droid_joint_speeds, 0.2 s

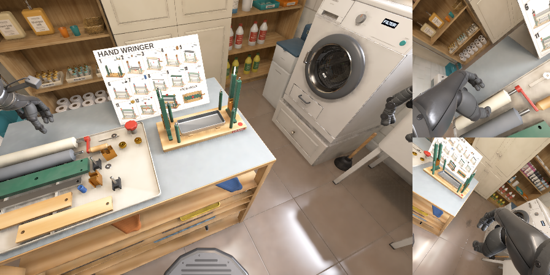R joints 95 100 -68 123 101 -75 6, 327 -396 1162, 0 0 -100, 94 34 0, 32, tips 15 23 124, 23 70 125, 6 71 126, -10 40 66, -22 39 60. L joints 98 68 -111 68 86 -53 26, 516 557 971, -17 -6 -98, -91 -37 18, 49, tips 15 -15 125, 24 -79 126, 7 -79 125, -10 -40 66, -21 -39 60. Torso joints 352. Base. Head 0 50. Camera 71 0 1439, 64 0 -77, 0 -100 0

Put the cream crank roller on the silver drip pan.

[0.00, 0.00, 0.00, 0.00, 0.00, 0.00, 0.00, 0.66, 0.000, 0.000, 0.000, 0.000, 0.000, 0.000, 0.000, 0.000, 0.000, 0.000, 0.000, 0.000, 0.000, 0.000, 0.000, -0.33, 0.25, 0.06, -0.19, 0.23, 0.32, -0.48, 0.49, 0.000, 0.000, 0.000, 0.000, 0.000, 0.000, 0.000, 0.000, 0.000, 0.000, 0.000, 0.000, 0.000, 0.000, 0.000, 0.000, 0.000, 0.000, 0.00, 0.00, 0.00]
